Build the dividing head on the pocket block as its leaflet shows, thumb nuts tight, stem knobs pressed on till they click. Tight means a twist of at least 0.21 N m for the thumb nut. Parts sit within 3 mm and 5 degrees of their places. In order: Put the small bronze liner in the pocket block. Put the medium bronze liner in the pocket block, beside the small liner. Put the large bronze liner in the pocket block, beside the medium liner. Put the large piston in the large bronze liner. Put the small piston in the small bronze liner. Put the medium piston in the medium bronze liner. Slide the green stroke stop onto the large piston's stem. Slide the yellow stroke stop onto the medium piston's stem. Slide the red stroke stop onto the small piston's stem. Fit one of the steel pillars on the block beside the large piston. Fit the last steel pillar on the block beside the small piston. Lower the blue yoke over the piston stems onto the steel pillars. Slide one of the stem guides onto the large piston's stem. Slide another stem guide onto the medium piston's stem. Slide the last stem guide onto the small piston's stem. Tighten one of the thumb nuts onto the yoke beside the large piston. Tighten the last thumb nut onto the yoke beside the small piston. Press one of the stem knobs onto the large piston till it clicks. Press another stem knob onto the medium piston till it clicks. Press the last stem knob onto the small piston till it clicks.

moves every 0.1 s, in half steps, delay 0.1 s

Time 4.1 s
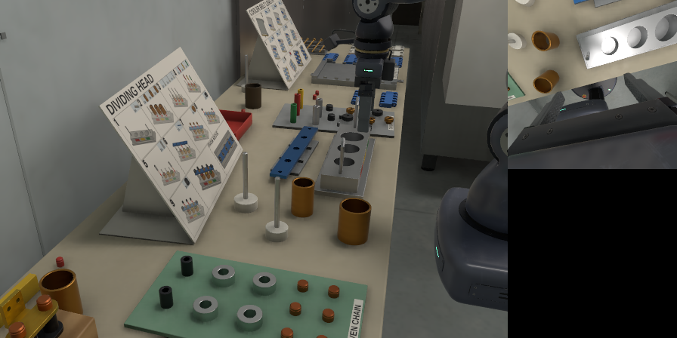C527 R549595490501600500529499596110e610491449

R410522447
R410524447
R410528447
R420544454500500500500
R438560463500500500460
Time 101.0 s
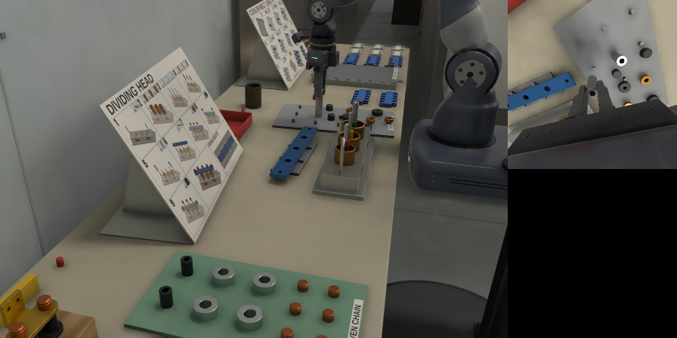C527 R542612587499600500544500590019e596497558

R543440435500490500500
R547446430498490499500
R548446428498488499500
R545450432498488499500
R541456438500490500500
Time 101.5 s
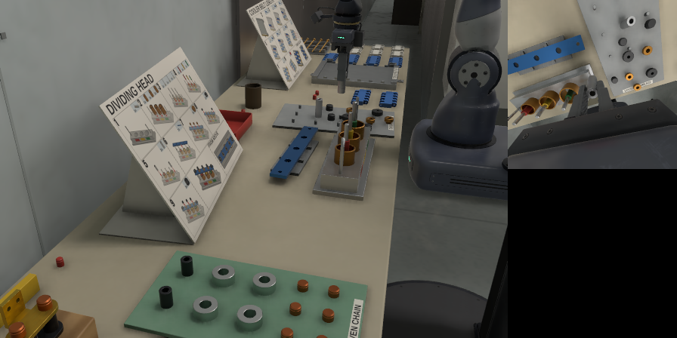C527 R554595569499600500534500594019e619492545

R532466452499492502500
R519486472
R508504488498498499500
R502506497
hold
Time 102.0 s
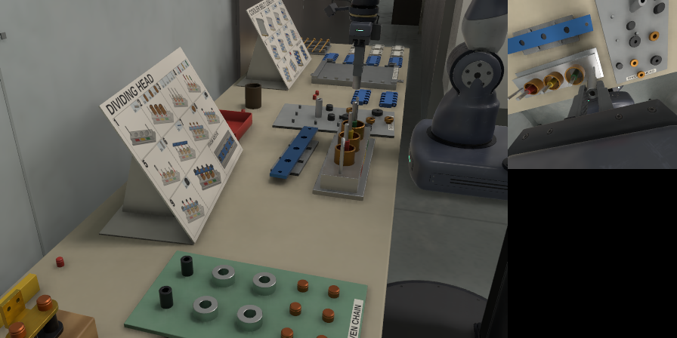C527 R560590559499600500529500596019e633492540

R502500501
hold
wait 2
R504514501
R509526504501500498500
R507526504
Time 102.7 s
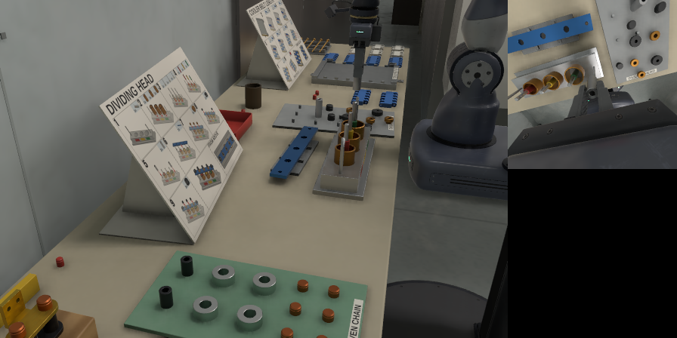C527 R561592559499600500529500596019e632492541

R504522501
R500526500
R500536500
R500548500
R500556500
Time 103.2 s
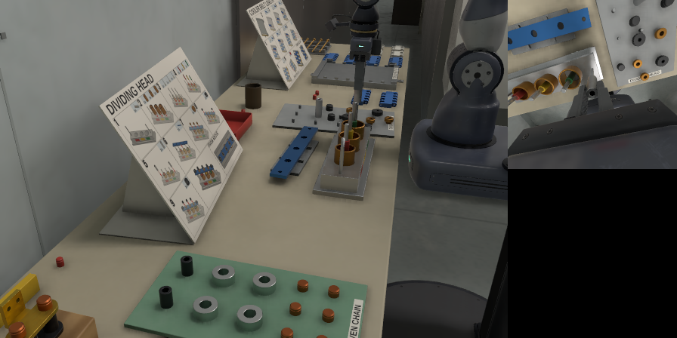C527 R561601560500600500529500596019e627491542

R502562501
R501556503
R499540502
R500526500
R502512501
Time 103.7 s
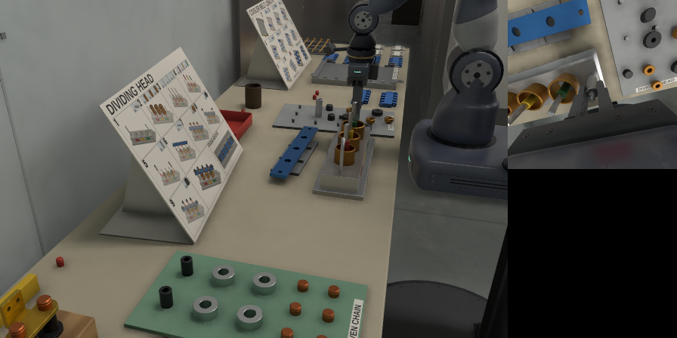C527 R561616560500600500529500596019e614492545

R502502501
hold
hold
R500498500500500500510
R500498500500500500508
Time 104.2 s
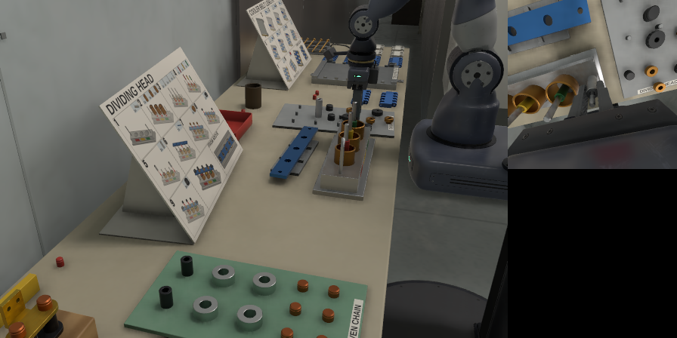C527 R561617560500600500529500596020e612492546

hold
hold
R502498501
R502482501
R500462500
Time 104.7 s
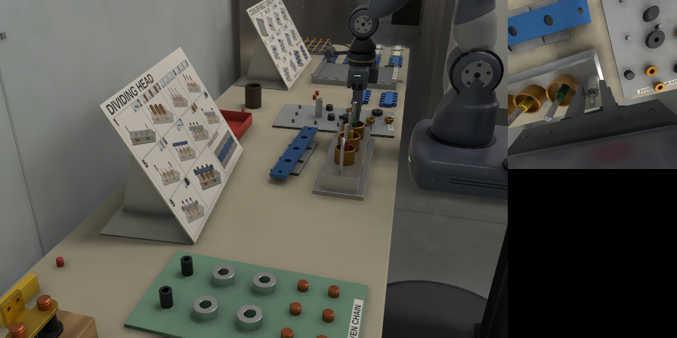C527 R561617560500600500529500596027e613492546

R498438503
R498428511
R490446529500504500500
R481480550498506499500
R472508570498508499500
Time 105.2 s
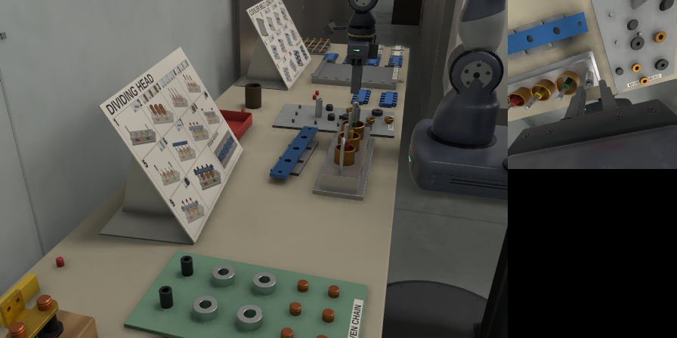C527 R560602564499600500531500595027e624491543

R467524582501510498507
R466530588501510498500
R466532590500510500500
R466532590502510501500
R467530586502508501500
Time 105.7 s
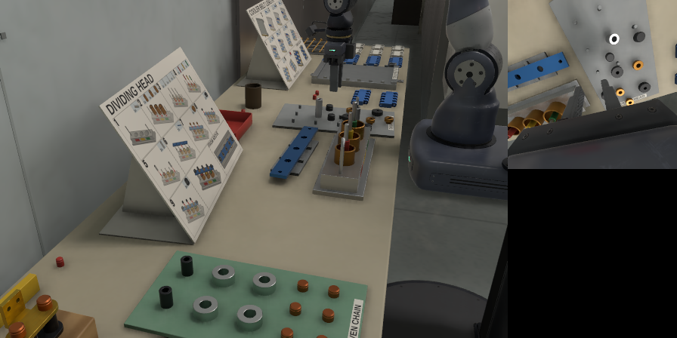C527 R551609587500600499540501592034e607494553

R469528583502508501500
R474526572502508501500
R483524544
R492522519500502500500
R499514504
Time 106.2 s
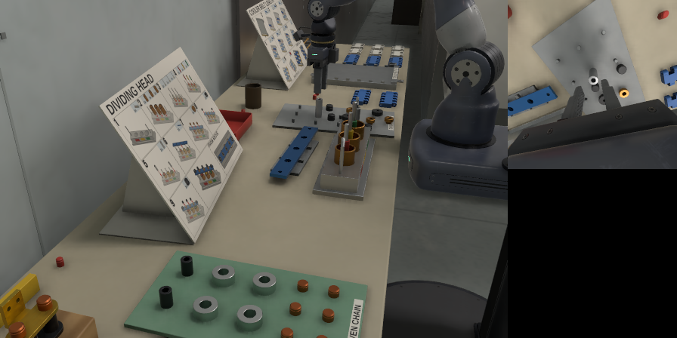C527 R544617605500600499545500589034e594500566

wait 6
R501498498
hold
hold
hold
R503512499
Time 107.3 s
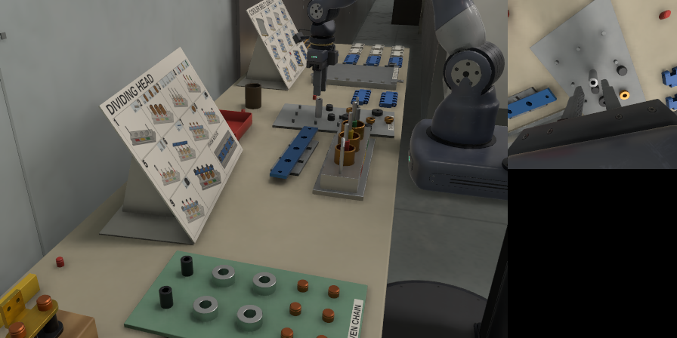C527 R543618605500600500545500589034e593501567

R503524499
R502530501
R502532501
R503530499
R501522498
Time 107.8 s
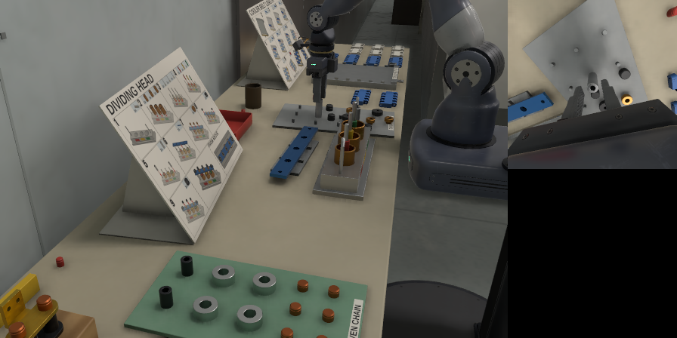C527 R544624605500600499545500589034e589503570

R500512500
hold
hold
R503498499502500501476
hold
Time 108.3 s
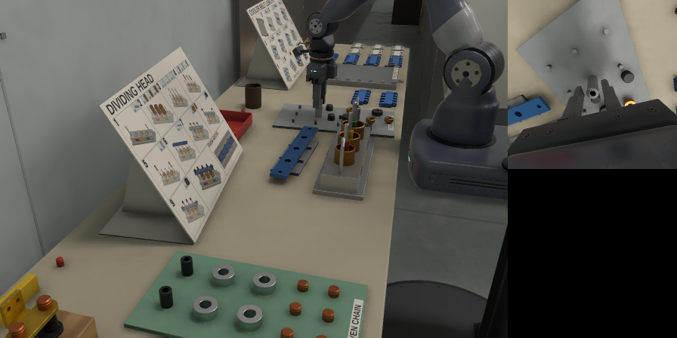C527 R544627605500600499545500589034e588505571

R500498500
hold
hold
hold
R501496498
R501480498
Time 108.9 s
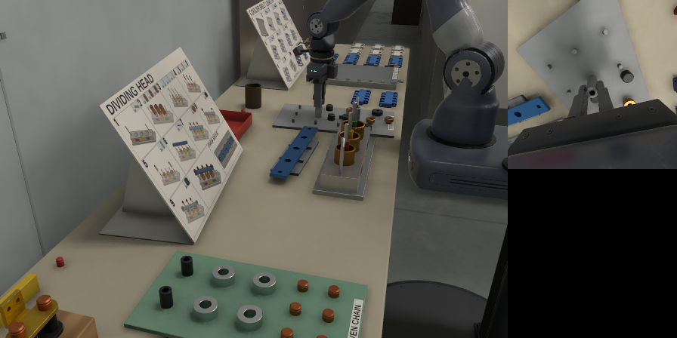C527 R544627605500600500545500589019e588504571

R501458498
R499432490
R500414478500496500500
R501416455500492500500
R498426434498488499500
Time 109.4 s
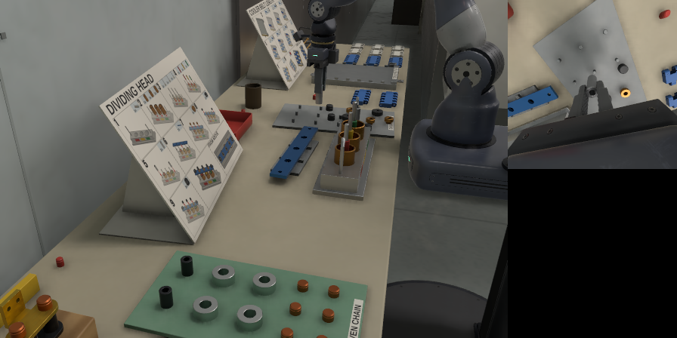C527 R543614603500600500544500590018e595499564

R499448415498484499500
R498468405500482500500
R498480402500482500500
R497484400500482500500
R497486400498482499500
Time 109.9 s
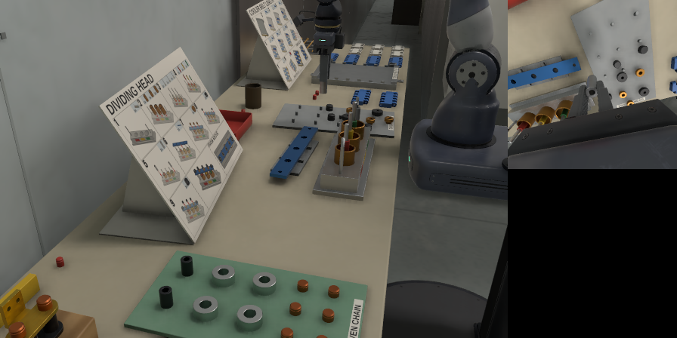C527 R543600579500600501530499595018e607494550

R497486400497482501500
R497486400497480501500
R498484398500480500500
R495484398500482500500
R496486401497482501500
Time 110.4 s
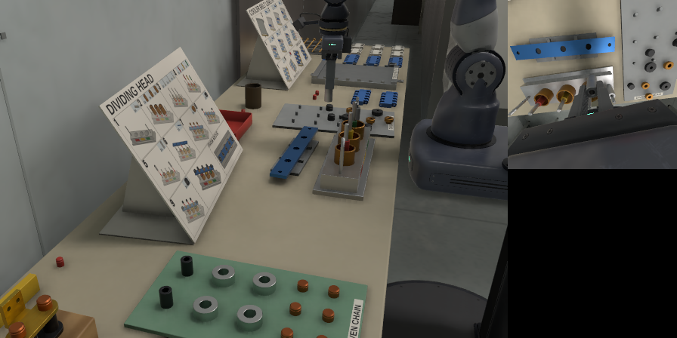C527 R542596551500600501513499599018e613492544

R495486398497482501500
R495486398500482500500
R496486401500480500500
R495486398498480499500
R494486400497482501500
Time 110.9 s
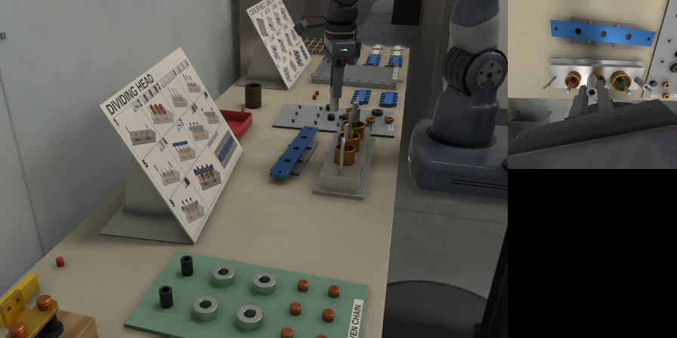C527 R541592523499600501495499600018e613492540

R494486400497482501500
R495486410498484499500
R497490426500486500500
R498502453
R500510478497496501500
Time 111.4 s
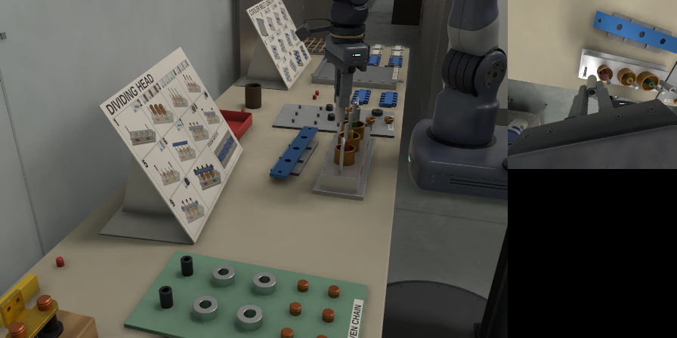C527 R540589498499600501480499598018e608493533

R499508494
R499502502500498500500
R501498503
hold
hold
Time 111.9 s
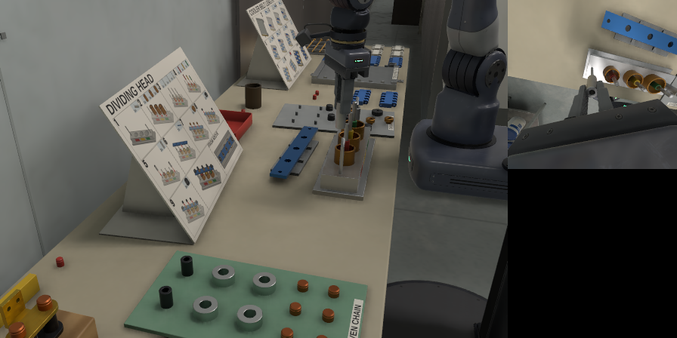C527 R540590495499600501477499597018e607494532

hold
hold
R502500504
hold
R501498503
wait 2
R509514501499500502500
R514528500498500503500
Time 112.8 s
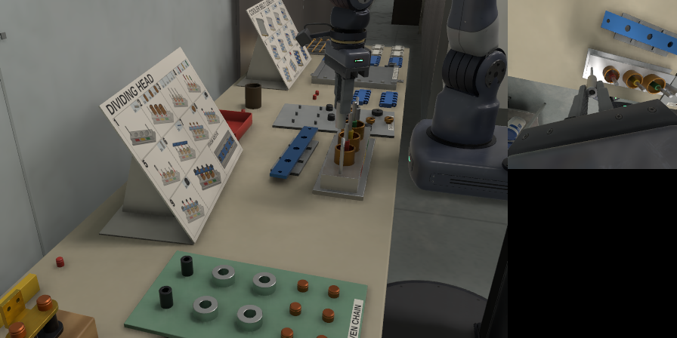C527 R540590495499600501477499597018e607494532

R512528501
R506522502
R502526501
R502534501
R502546501
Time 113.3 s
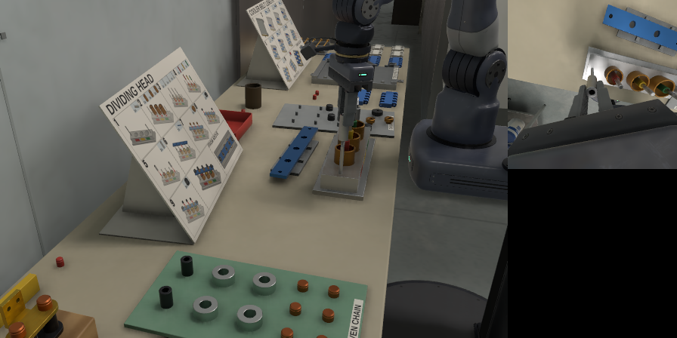C527 R542598495498600500477500597018e605494531

R501556503
R501562503
R502556501
R502542501
R501526503
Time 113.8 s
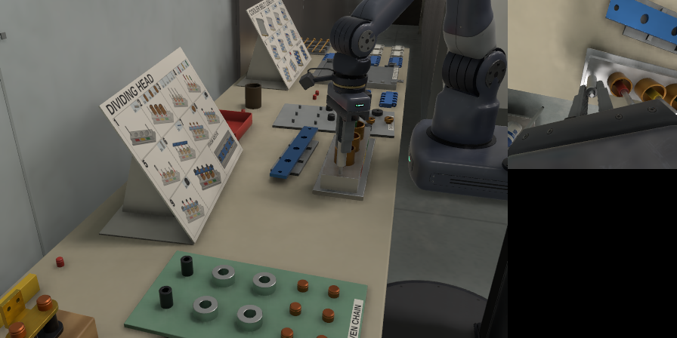C527 R542614495498600500477500597018e597497526

R501512503
hold
hold
R502500501500502500510
R502500501500502500509
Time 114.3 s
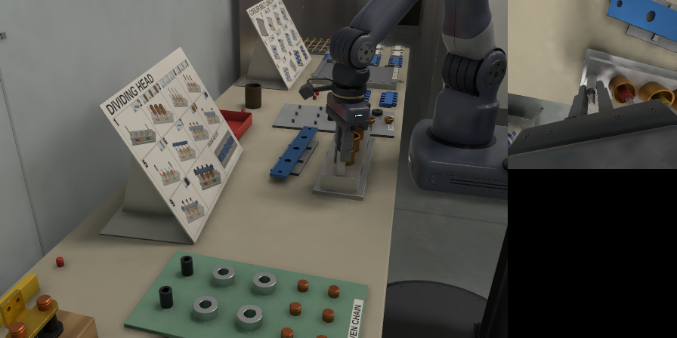C527 R542617495498600500477500597018e595498525

R502498501500500500500
R501498503
R501488503
R502468501
R501444503500498500500
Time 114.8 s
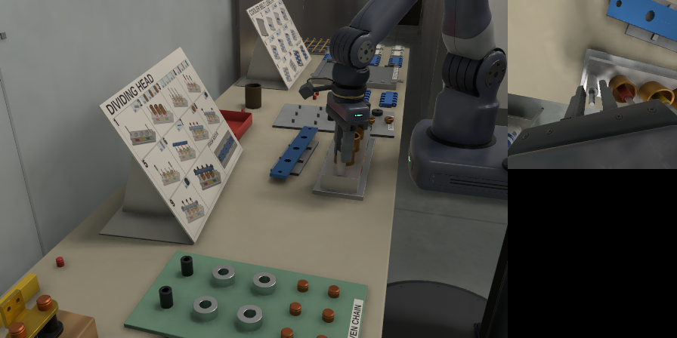C527 R542617495498600500478500597027e595498525

R498424506500496500500
R494428520500490500500
R486452539500478500500
R480478552500470500500
R478494558499466497500
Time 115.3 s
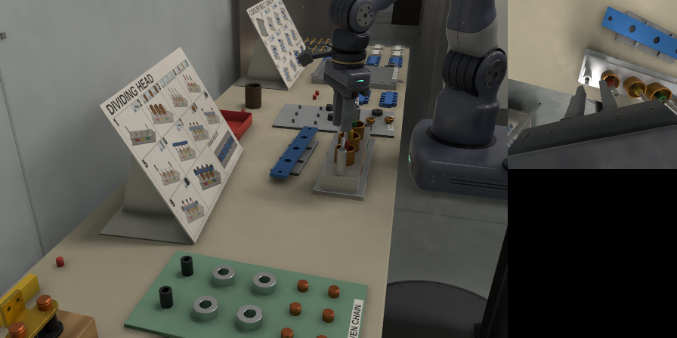C527 R540600499498600499469500595027e604494531

R479498560501464498527
R479500560500464500500
R479500560500464500500
R477498559500464500500
R477498559500464500500
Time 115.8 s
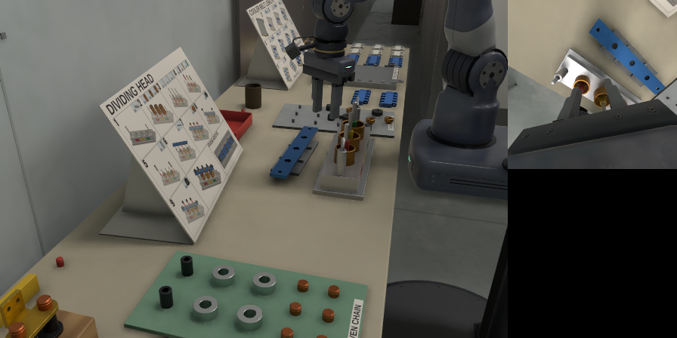C527 R533600515499600499439501579049e602494536

R478500562502464501500
R479506560503464499500
R478516558501464498500
R478534558500466500500
R480558556502468501500
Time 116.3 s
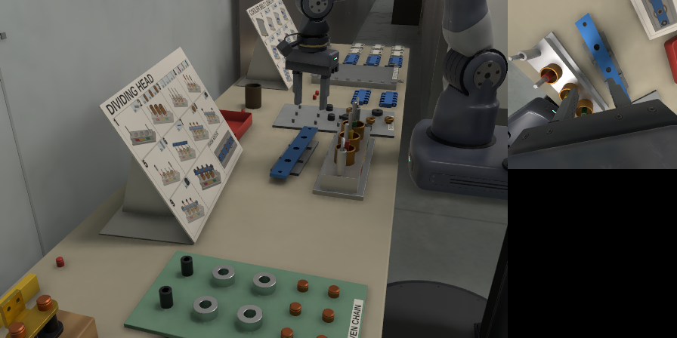C527 R527601532500600499415501553054e597496539

R486574543502474501500
R491584528502482501500
R497576515500490500500
R501558506
R501536503
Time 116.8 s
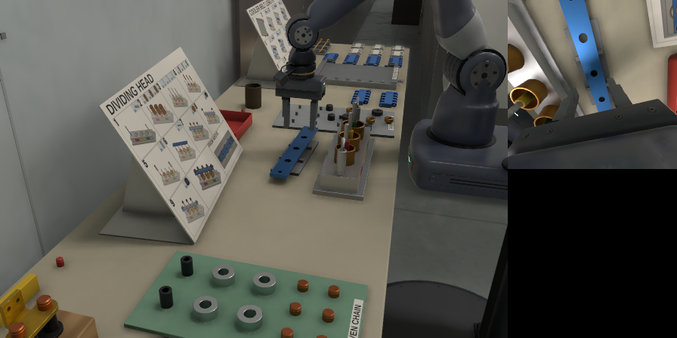C527 R523621542501600500406501534054e583502542

hold
R502500501
hold
hold
hold
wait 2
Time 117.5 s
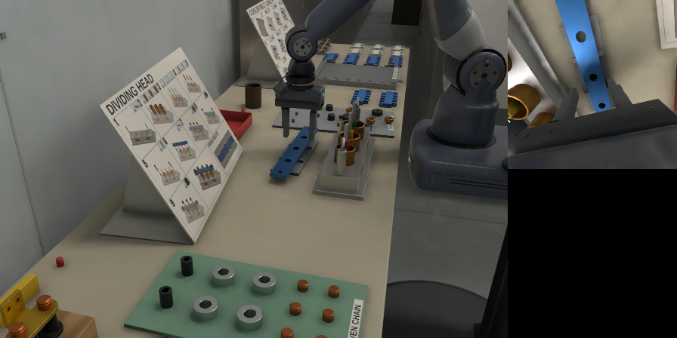C527 R523626542501600500406501534054e579504542

R503500499
hold
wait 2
R497508498
R493520496502502501500
R493530496
